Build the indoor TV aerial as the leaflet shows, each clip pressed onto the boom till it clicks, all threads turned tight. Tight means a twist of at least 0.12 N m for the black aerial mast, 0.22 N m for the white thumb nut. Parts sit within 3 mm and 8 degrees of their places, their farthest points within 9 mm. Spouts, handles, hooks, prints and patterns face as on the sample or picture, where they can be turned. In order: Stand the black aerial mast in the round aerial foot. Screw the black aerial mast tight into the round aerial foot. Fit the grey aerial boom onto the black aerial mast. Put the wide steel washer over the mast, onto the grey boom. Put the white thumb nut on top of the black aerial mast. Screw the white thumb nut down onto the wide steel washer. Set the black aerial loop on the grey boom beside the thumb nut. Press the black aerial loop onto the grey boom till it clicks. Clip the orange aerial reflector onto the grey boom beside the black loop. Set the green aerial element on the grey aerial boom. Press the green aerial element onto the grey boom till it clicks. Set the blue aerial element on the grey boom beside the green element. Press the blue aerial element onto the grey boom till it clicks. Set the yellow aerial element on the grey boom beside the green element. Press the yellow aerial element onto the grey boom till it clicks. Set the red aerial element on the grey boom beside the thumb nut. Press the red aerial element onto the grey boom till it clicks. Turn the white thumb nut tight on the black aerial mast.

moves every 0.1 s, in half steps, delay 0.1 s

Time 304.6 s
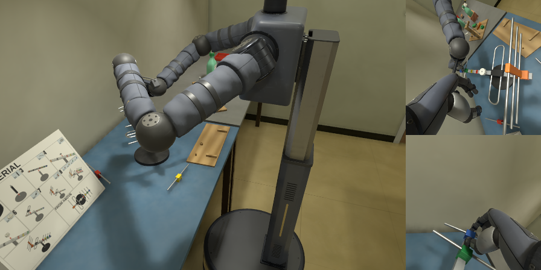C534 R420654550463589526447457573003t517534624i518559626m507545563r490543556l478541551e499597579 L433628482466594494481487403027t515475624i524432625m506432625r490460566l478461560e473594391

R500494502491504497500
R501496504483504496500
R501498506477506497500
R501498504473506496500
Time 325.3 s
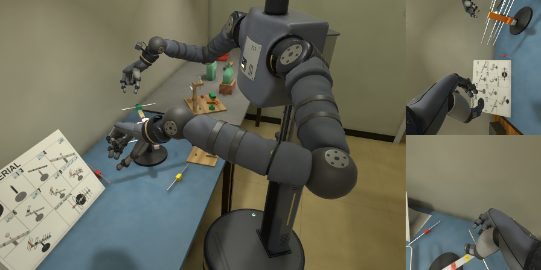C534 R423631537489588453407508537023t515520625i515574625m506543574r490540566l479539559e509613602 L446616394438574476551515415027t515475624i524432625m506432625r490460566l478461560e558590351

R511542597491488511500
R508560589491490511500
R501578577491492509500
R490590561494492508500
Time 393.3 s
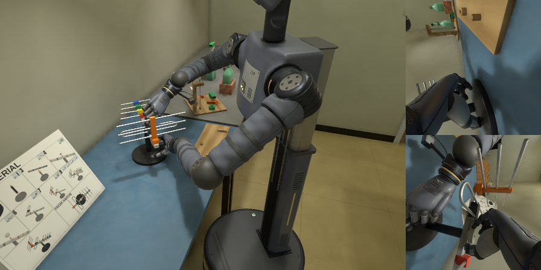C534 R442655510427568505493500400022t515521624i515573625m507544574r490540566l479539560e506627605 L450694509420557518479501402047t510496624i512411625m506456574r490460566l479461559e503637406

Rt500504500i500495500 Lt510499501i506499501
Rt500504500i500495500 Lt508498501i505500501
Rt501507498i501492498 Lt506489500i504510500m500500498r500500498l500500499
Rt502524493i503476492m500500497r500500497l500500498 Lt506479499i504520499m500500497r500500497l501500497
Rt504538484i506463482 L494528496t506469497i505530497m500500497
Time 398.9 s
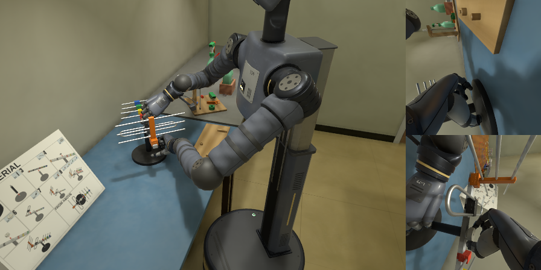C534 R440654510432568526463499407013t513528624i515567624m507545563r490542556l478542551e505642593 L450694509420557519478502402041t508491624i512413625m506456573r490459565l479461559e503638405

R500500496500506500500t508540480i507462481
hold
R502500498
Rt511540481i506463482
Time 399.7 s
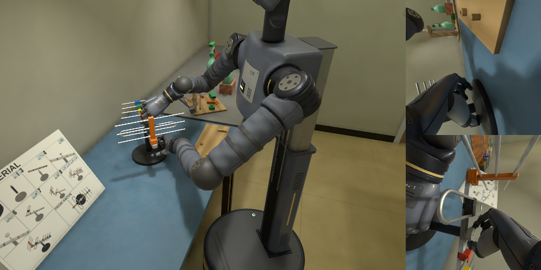C534 R439654511435568534452499412011t511529623i517566624m507545563r490543556l478542551e505646588 L450694509420557519478502402041t507491624i512413625m506456573r490459565l479461559e503638405

R502500494500516498500t513540480i506463482
R504500496500508500500
hold
hold
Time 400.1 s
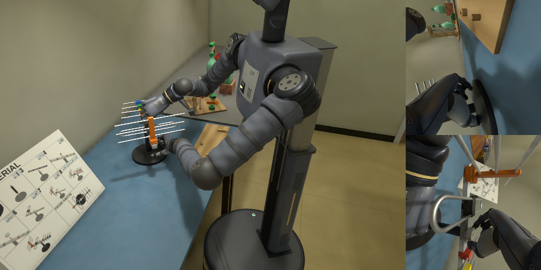C534 R440654511438568539446499416011t511529623i516566624m507545563r490543556l478542551e504650583 L450694509420557520478502403041t507491624i512413625m506456573r490459565l479461559e503637405

R504502492500512498500
R504502492500520498500
hold
R504502492502508498500t515541479i507464482
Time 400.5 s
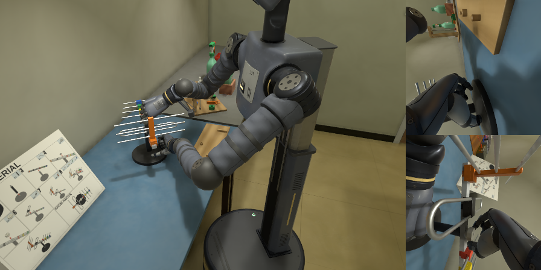C534 R440654511441568544439499420012t510529623i516566624m507545563r490543556l478542551e503652579 L450694509420557520477503403042t507491624i512413625m506456573r490459565l479461559e503637405

hold
hold
Rt512532488i505472489
Rt504512497i501490497
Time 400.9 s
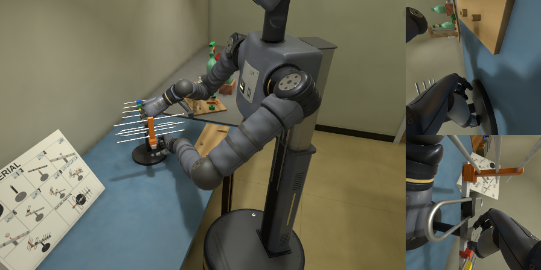C534 R440654511442568545438500421012t510529624i515566624m507545563r490543556l478542551e503652578 L450694509420557520477503403042t507491624i512413625m506456573r490459565l479461559e503637405

Rt500499500i500501500
Rt500499499i500502500
R502500496t501498499i500503500
Rt501497500i500503500
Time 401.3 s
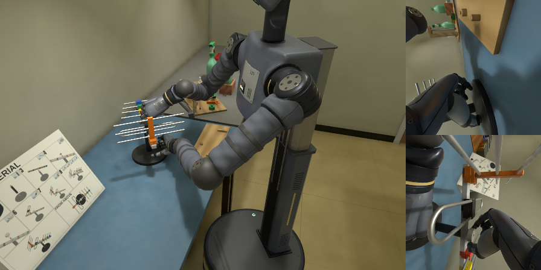C534 R441654510443568545438500422017t509525624i515569624m507545563r490543556l478542551e503653577 L450694509420557519478502402042t507491624i512412625m506456573r490459565l479461559e503637405

R496502500500500500500t503488501i500511501m500499505r500498504l500499504
Rt504490501m500498507l500499503
Rt504494501i500505501m500499508r500498507l501498506
Rt503499500m499500506r500500504l500500503
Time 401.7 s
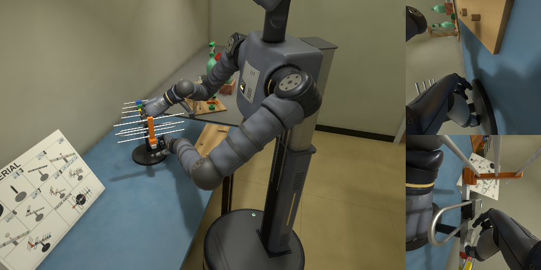C534 R441654510442568545438500422031t513516624i515579625m507544568r490541559l478541554e503653577 L450694509420557519478502402042t508491624i512412625m506456573r490459565l479461559e503638405

Rt502501500m499500505r500500502l500500503
Rr500500502l500500502
Rm500500502r500500502
R496502502500498500500 L494518494
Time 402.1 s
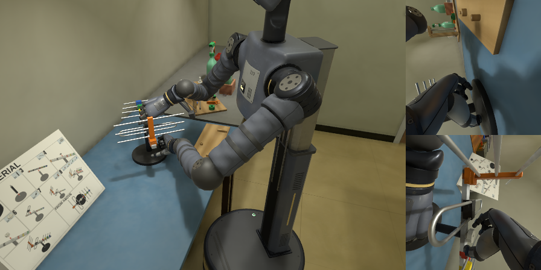C534 R441654510442568545438500422029t515516624i515578626m506543574r490541563l478540558e503653577 L450694509420557519478502402042t507491624i512412625m506456573r490459565l479461559e503638405

R498500502500494500500r500500502l501500501 L496508496
R502498502500492500500 L496498498
R504494502500492498500t500496500i500504500 L498490498
R502480500t500493500i500506500r500499501l500499501 L506490484t504502500
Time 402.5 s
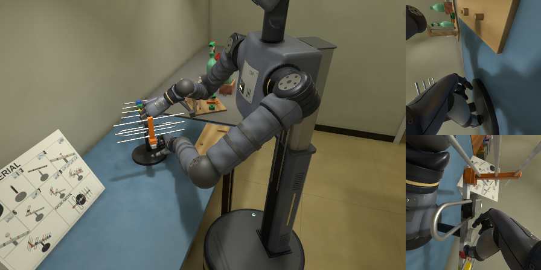C534 R441654510441568543441500419030t515516624i515578626m506544574r490541565l479540559e503652578 L450694509421559518479501402044t512493625i514411625m506456573r490459565l479461559e502636405

R498462498498498500500 L517492466498498500500t501500500
R490448490496490498500 L528492447502492498500t500502500i500499500m500500502r500501501l500500501
R480440483494480494500 L536486435504486496500
R466436483492474492500 L542482423506482494500
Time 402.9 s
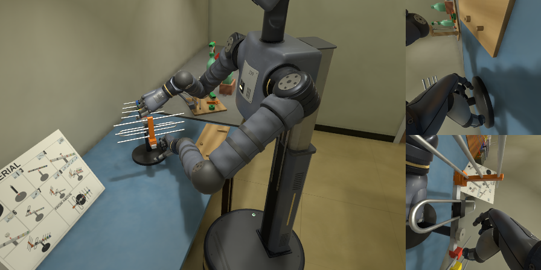C534 R440645508439570538447499415039t515510624i515584626m506544574r490540566l479539560e499650578 L454692500421560514483501401045t515495625i515412626m506456574r490460565l479461559e504635399

R456434487490470490500 L544476415506478492500
R448434497490466490500 L545470409506476492500e562494422
R444436506490466490500 L543464409506476492500e562484424
R443444524490468490500 L537458409506478492500e564476426
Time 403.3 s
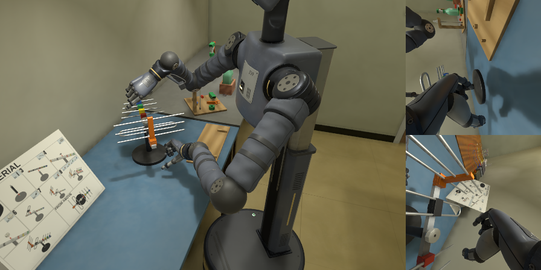C534 R430631506438576519467497406039t515509624i515584626m506544574r490540566l479539560e489641579 L464686481423563505499506400047t515496625i515411626m506456574r490460566l479461560e517635382

R447452540490468490500 L529454409508478492500e562466430
R457468551490470490500 L517446410508476492500
R466480553490474492500 L506438414506476492500
R477490545492480494500 L492432420506476492500
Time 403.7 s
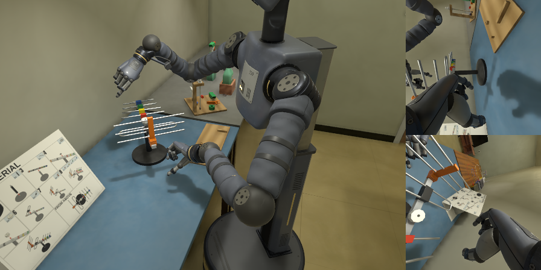C534 R419622514442581500489492401039t515509624i515584626m506544574r490540566l479539560e486632586 L469675461427568496517512402047t515496625i515411626m506456574r490460566l479461560e530628367

R485496536494486496500 L480428425506476492500
R493500520498492498500 L466426429506476492500
L458424433506478492500
L456424437506478492500
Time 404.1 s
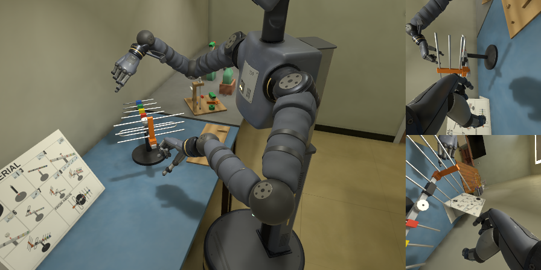C534 R417621520444582492498489401039t515509624i515584626m506544574r490540566l479539560e488630590 L464659445432573487534515407047t515496625i515411626m506456574r490460566l479461560e536615357

L458428443506478492500
L473454465504486496500
L492484488
L500500498
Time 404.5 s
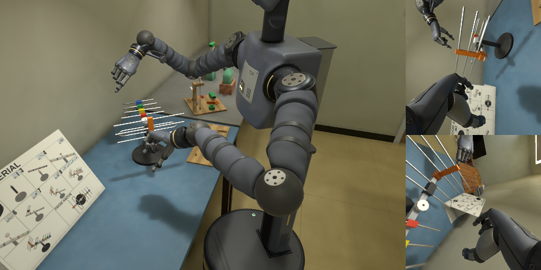C534 R417621520444582492497489401039t515509624i515584626m506544574r490540566l479539560e488630590 L457647435438576482546517413047t515496625i515411626m506456574r490460566l479461560e538604354

hold
hold
hold
hold
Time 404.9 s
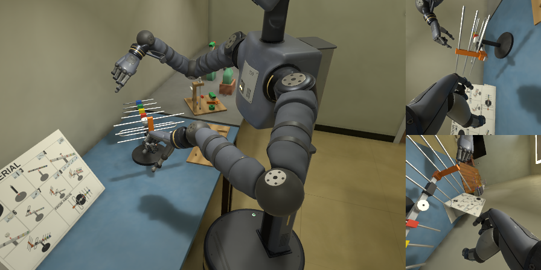C534 R417621520444582492497489401039t515509624i515584626m506544574r490540566l479539560e488630590 L457647435437576482546517413047t515496625i515411626m506456574r490460566l479461560e538604353

R500500500
hold
hold
hold
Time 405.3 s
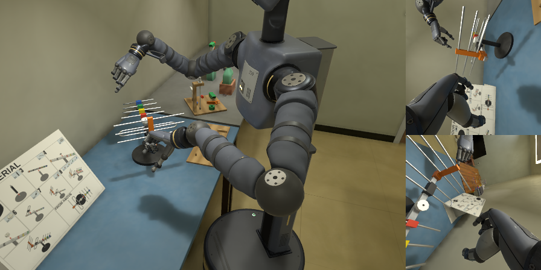C534 R417621520444582492497489401039t515509624i515584626m506544574r490540566l479539560e488630590 L457647435437576482546517413047t515496625i515411626m506456574r490460566l479461560e538604354

done
